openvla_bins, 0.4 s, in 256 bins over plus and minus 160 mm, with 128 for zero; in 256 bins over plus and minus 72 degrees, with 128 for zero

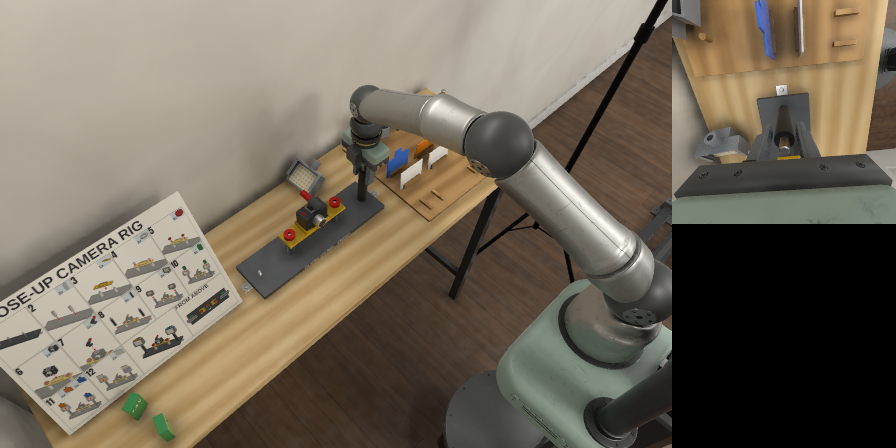R 67 -120 1252, 0 58 82, 65 62 -44, 33. Base. Camera 1060, 1 -58 -82

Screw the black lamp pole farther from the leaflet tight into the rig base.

129 128 128 128 77 57 77 128 128 128
